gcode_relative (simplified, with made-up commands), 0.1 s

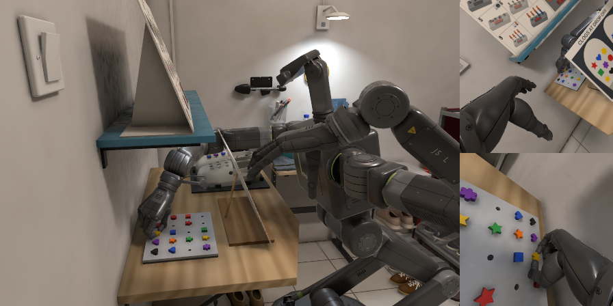R 620 50 9, 18 -9 -98, 55 83 2, 6, tips 18 31 106, 18 61 108, 7 43 71, -10 40 63, -21 39 57. L 354 363 279, 24 -14 -96, -83 48 -28, 96, tips 15 12 123, 21 -106 124, 4 -106 125, -13 -107 122, -28 -104 102. Base. Camera 569 913 514, -19 -94 -29, -98 20 -1

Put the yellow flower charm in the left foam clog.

T1 G91 G1 X0.0 Y0.0 Z0.0 A0.0 B0.0 C0.0 S0.0
